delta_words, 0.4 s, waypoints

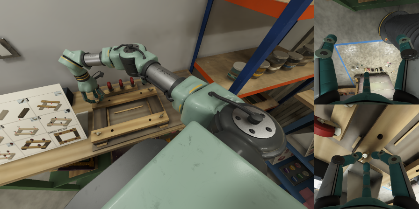R -347 504 434, 0 100 0, 43 0 -90, 26, tips 0 -21 147, 19 11 146, -18 10 147. L -507 320 -105, 0 100 0, 74 0 67, 142, tips 0 82 147, 71 -41 147, -71 -41 147. Base. Head -42 52. Camera 601, 0 79 61, 100 0 0

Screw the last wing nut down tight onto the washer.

R right 2 down 17 near 5 cw 15 close 23t500511496i486492493m515492493 L right 0 B500500500
